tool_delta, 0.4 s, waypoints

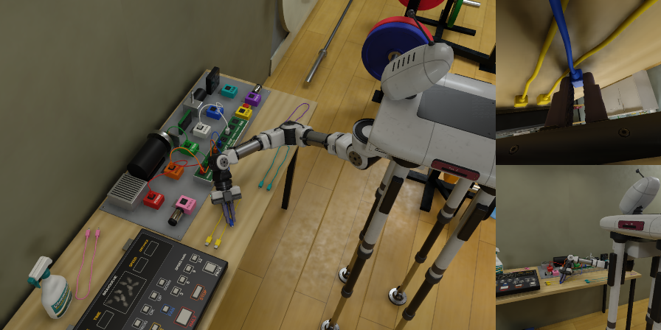R 0 1546 1083, 22 71 -67, 95 -1 31, 13. Base. Camera 2415, 3 75 66, 100 -4 0

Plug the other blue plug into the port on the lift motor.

R485510444500500500487 B500501500
